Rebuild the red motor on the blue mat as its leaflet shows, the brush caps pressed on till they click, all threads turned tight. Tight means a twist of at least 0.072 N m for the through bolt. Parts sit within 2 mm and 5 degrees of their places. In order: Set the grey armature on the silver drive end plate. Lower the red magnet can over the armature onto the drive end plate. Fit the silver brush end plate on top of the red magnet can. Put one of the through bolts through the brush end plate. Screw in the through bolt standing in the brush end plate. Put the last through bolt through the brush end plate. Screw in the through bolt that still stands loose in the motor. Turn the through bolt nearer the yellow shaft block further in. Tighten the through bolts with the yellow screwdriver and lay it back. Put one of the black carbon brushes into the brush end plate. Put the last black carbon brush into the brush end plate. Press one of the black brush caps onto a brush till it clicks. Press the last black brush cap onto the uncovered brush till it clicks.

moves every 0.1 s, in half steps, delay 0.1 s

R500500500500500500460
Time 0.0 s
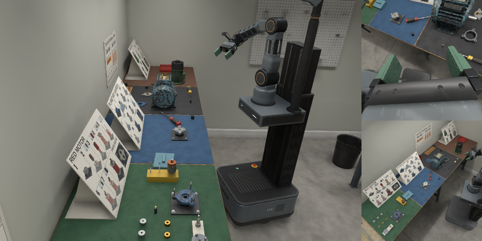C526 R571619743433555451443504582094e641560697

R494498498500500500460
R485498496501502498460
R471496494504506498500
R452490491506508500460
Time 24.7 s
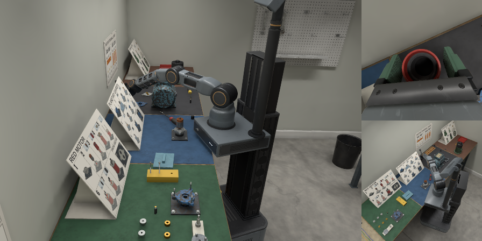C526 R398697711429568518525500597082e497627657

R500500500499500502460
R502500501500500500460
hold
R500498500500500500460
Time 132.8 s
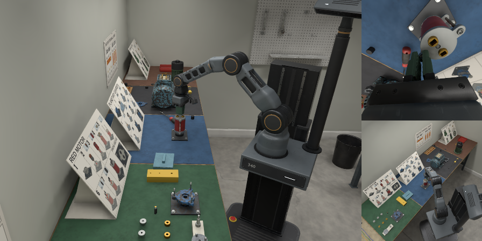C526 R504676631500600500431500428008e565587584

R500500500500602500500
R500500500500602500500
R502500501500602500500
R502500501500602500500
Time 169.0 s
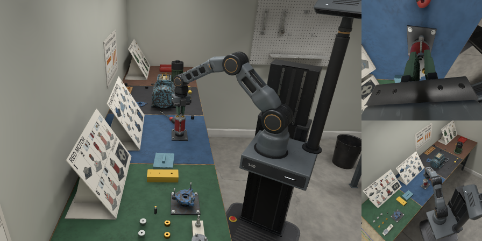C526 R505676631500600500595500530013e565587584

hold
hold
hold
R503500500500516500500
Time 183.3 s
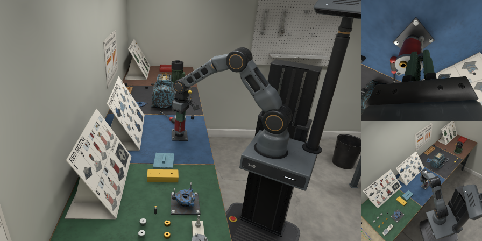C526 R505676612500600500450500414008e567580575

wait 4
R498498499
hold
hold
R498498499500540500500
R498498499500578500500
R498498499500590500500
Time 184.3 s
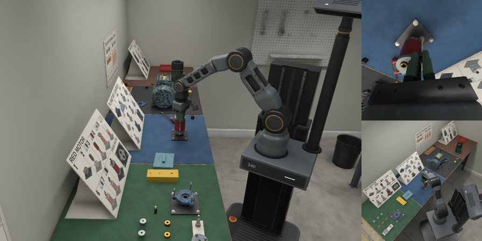C526 R505676612500600500433500426008e567580575

R498498499500586500500
R498498499500566500500
R498498499500542500500
R498498499500532500500
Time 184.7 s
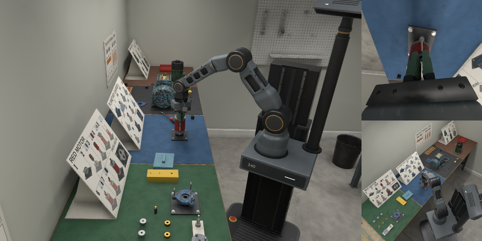C526 R505676612501600500404500473008e566580575

R498498499499530502500
R498498499500530503500
R498498499502530501500
R500498500500530500500
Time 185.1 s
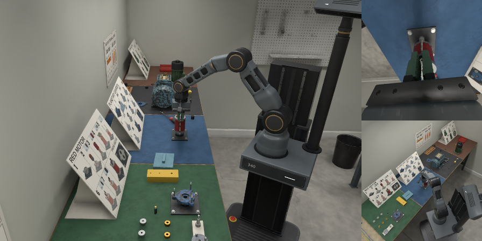C526 R505676611500600500400500496008e567580574

R500498500500530500500
R500500500500488500500
hold
hold
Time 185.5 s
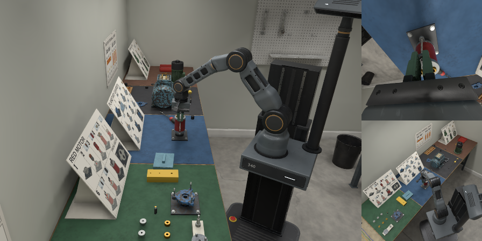C526 R505676611500600500400500500008e567580574

hold
hold
R500500500500546500500
R500500503500592500500
R502500501500606500500
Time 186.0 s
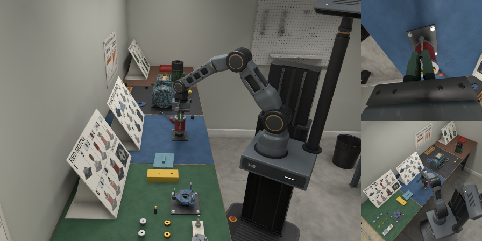C526 R504676611500600500403500524008e566580575

R502500501500608500500
R501500498500608500500
R501500498502600501500
R501500498502562501500
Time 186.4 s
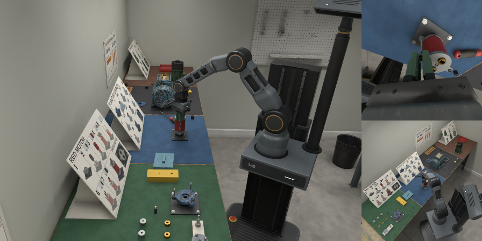C526 R504676612500600500451500587008e567580575

hold
hold
hold
R501500498498500499510
R501500498498500499509
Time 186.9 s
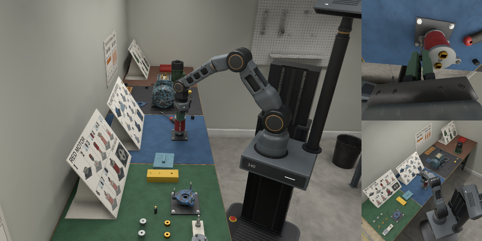C526 R505676612500600501467500594008e567580575

hold
hold
hold
hold
hold
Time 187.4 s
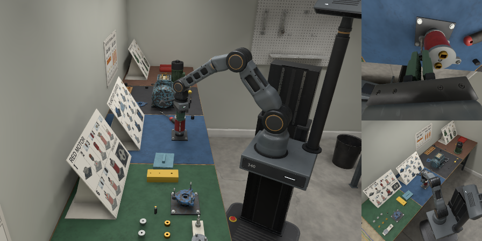C526 R505676612501600500467500595014e567580575

hold
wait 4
R500500503
hold
hold
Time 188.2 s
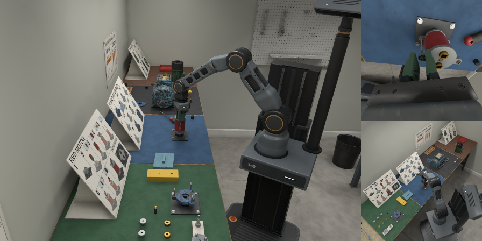C526 R505676612501600500467500594017e566581575

hold
R501490498
R500476500500500500540
R497456503500500500540
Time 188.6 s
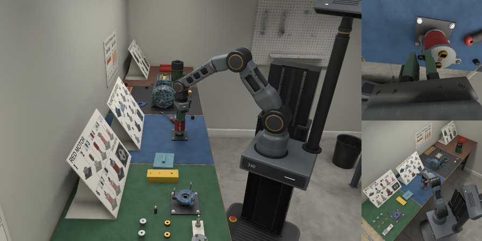C526 R505675612501600500467500594017e567580574

R495440509500502500540
R491434516500502500540
R488438521500502500535
R487456518500502500500
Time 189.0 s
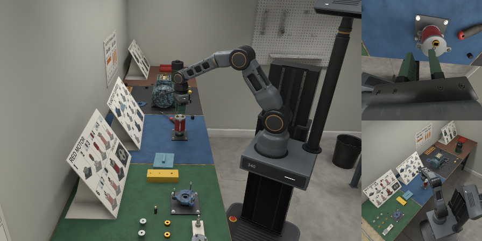C526 R503660615500600500468500595042e570577574

R492474512500502500500
R498488506
R499496502
hold
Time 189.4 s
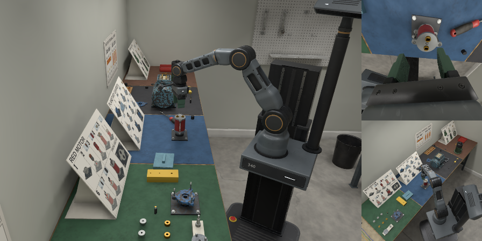C526 R502656617500600500469500595059e570578574

hold
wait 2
B499500501
B495500503
B490500506
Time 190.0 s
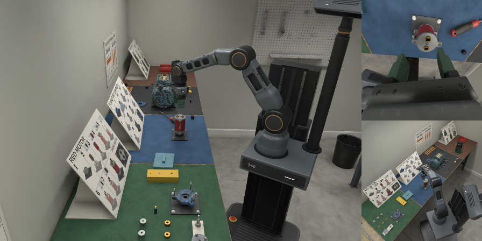C526 R502656617500600500469500595059e570578575

B484500509
B479500513
B474500516
B470499519
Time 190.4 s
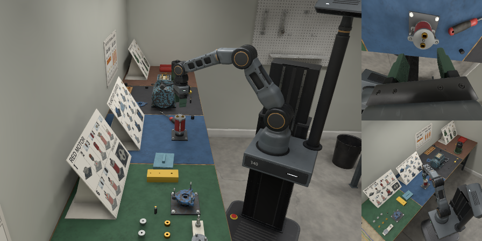C526 R505656621500600500466500594059e574578581

B465499521
B460499522
R500500500 B456499523
B452499527
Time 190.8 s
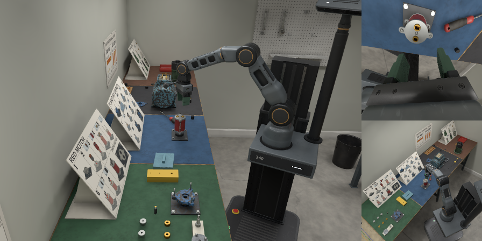C526 R509656628500600500459500591059e581578593

B448499530
B444498532
B441498534
B438498534
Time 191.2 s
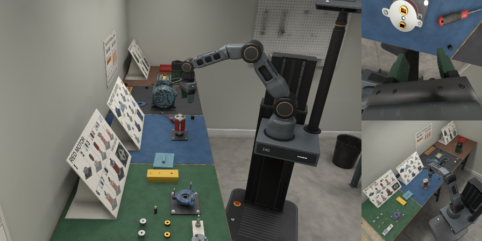C526 R515656638500600500450500587059e590578610

B435498535
B433498538
B431497539
B431497540
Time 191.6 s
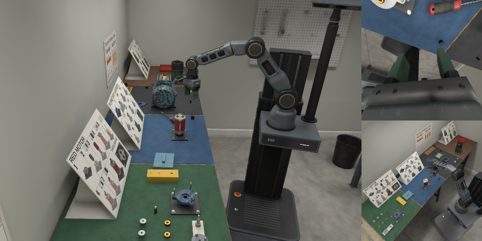C526 R520656652500600500440500580059e598578633

B429497539
B428497539
B427497540
B427497540
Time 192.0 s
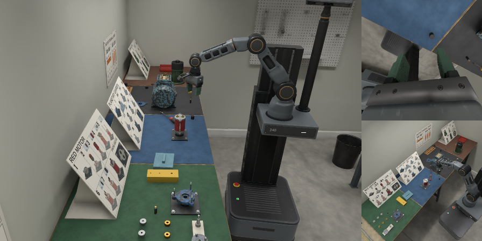C526 R524656669500600500430500571059e604578658

B428497540
B429497540
B430497539
B431497538
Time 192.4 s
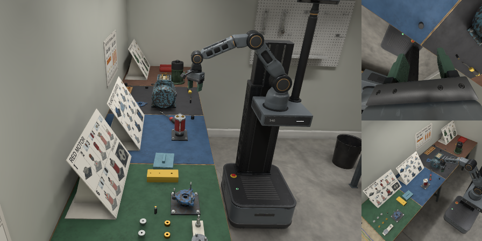C526 R526656682500600500422500563059e606578684

B433497537
B435497535
B438498533
B442498531
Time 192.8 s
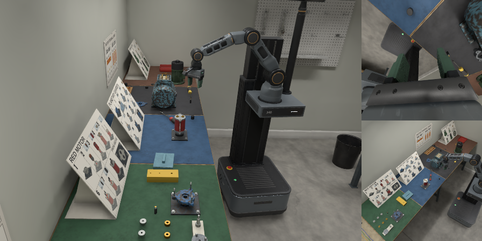C526 R526656697500600500415500553059e606578707

B445498531
B448498530
B451498526
B455498524
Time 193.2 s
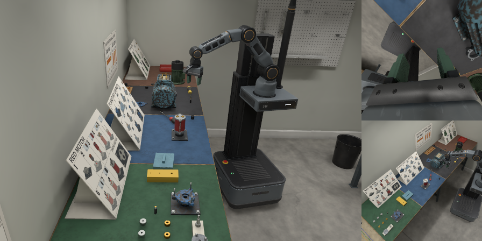C526 R525656708500600500411500545059e603578726

B460499521
B465499518
R500500500 B470499516
B475499513
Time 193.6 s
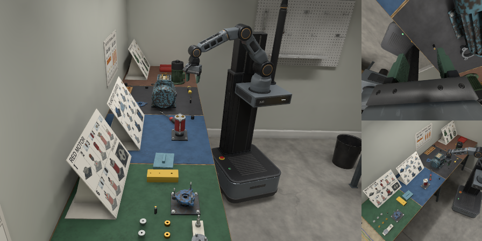C526 R524656716500600500408500539059e601578739

R500500500 B480499509
B484499507
B489499505
B495500502
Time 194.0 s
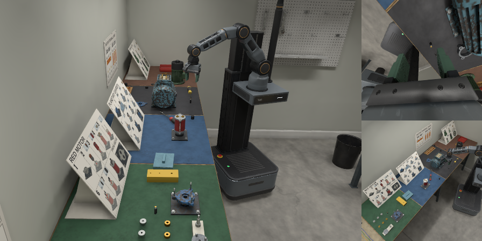C526 R522656720500600500407500537059e599578745

B500500499
B504500493
B508499485
B512499476
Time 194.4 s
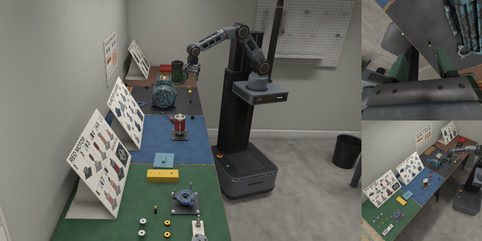C526 R521656722500600500408500540059e598578745

R500500500 B515499470
B518499463
B521499456
R500500500 B525499448
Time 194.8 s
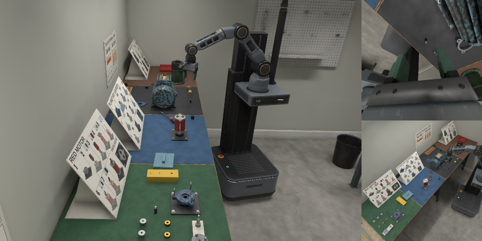C526 R518656730500600500414500551059e597578743

R500500500 B527498443
B529498437
R499500502 B531498433
B532498429
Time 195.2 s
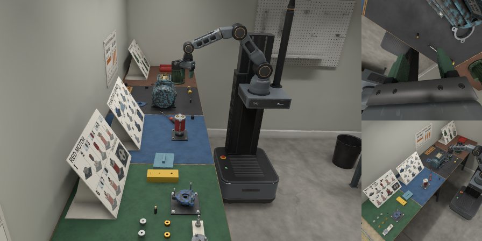C526 R514656743500600500426500567059e594578739

R500500500 B534497424
B535497422
B535497422
B535497423
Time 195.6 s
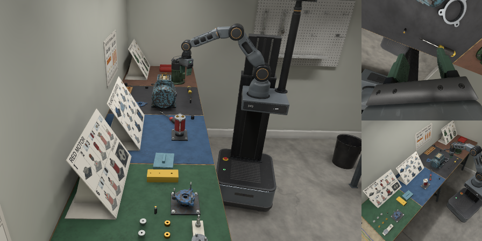C526 R514656759500600500444500583059e591578737

B534497423
B534497425
B533497428
B531498432
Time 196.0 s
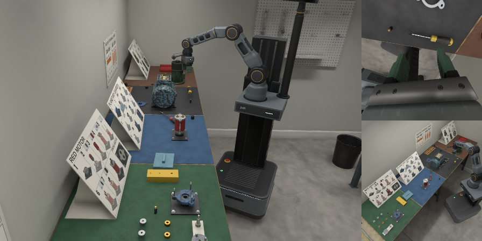C526 R518656777500600500469500595059e586578735

B529498437
B527498442
B524498447
B521498455
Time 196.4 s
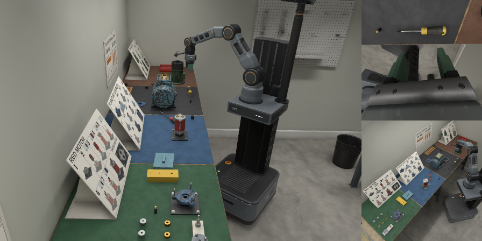C526 R523656789500600500487500599059e582578734

R500500500 B518499461
B515499468
B512499474
B508499481
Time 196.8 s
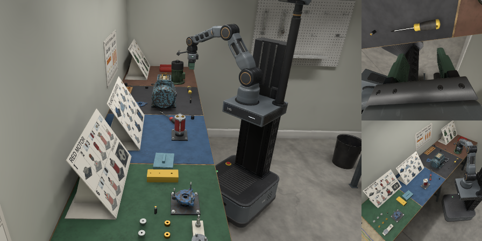C526 R526656793500600500496500600059e580578734

B504499490
R498500499
hold
hold
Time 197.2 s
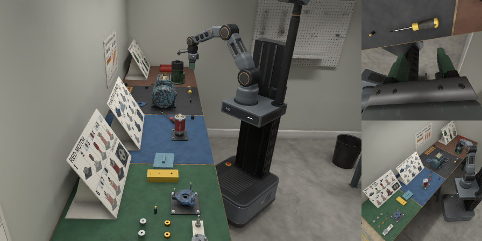C526 R526657794500600500497500600059e579578733

hold
hold
hold
hold
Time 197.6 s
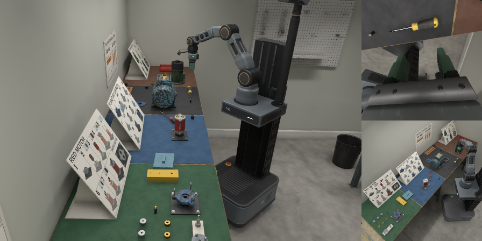C526 R526657794500600500498500600059e579578734

hold
R500502500500492500500
R499504502498484499500
R499504502497482500500
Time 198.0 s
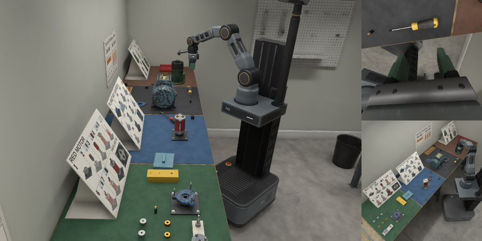C526 R526657794501600499490501600059e579578734

R500504503497482500500
R502504501498480499500
R499506502498476499500
R499508502497470500500
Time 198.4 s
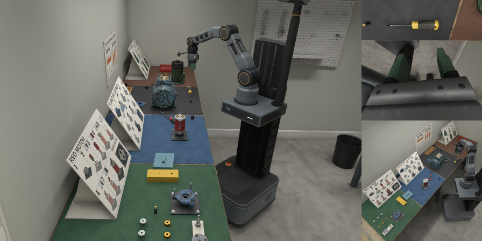C526 R526658795501600498476502597059e579579735

R500508503494466500500
R499508504494464500500
R499510504496464499500
R500510503497464500500
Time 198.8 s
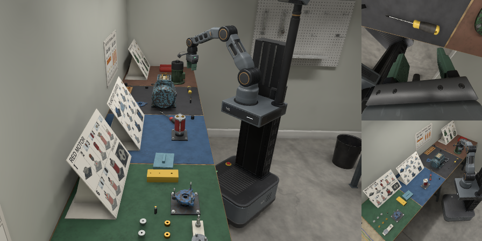C526 R526660795502600495450506587059e577581737

R500508503496464502500
R500508503496464502500
R499510504496464502500
R499508502494464500500
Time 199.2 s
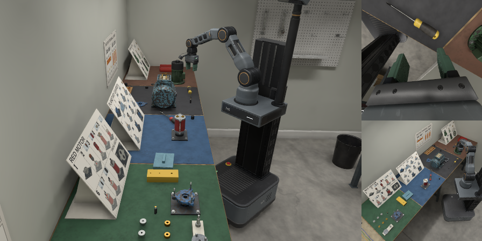C526 R526662796503600492426507566059e576583739

R499508502494464500500
R497510503495464503500
R499508504496464505500
R500508503495464503500
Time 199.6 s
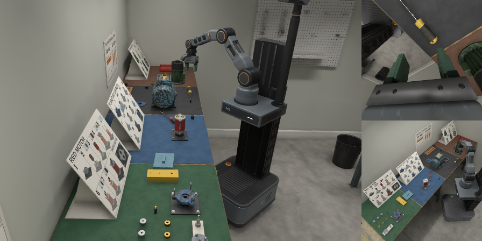C526 R526664797503599489412508546059e575585740

R500510503495464503500
R500510503495464503500
R500508503496464505500
R499508502496464505500
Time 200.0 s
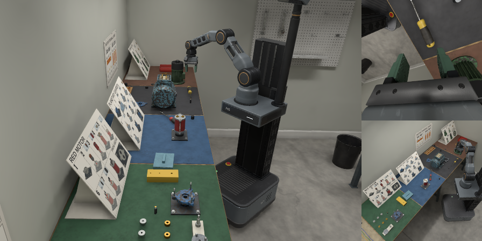C526 R526666797504599486401506515059e575587742

R497508503495464503500
R499510504495464503500
R500510503496464505500
R500508503495464506500
